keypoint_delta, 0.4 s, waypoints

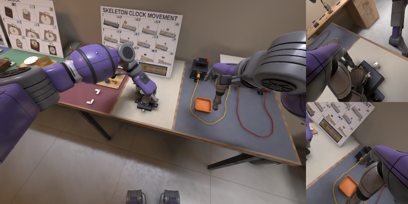R 192 317 255, 0 100 0, 0 0 100, 72, tips 15 -12 123, 15 106 124, 6 44 75, -10 40 66. L -31 476 334, 0 100 1, -84 -1 54, 28, tips 16 -17 107, 16 -78 107, 6 -43 74, -10 -41 66. Base. Camera 1307, 0 83 56, 100 0 0

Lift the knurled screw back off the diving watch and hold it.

R500500500501500505500501496t500500500i500500500m500500501r500500501 L502500498533500517465500483t500500500i500500500m500500499r500500500
